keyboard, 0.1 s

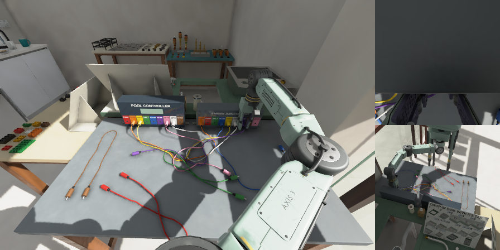R 288 464 571, -1 100 3, 100 1 -3, 27. Base. Camera 515, 0 63 78, 100 0 0

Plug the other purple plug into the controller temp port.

> r1 x1
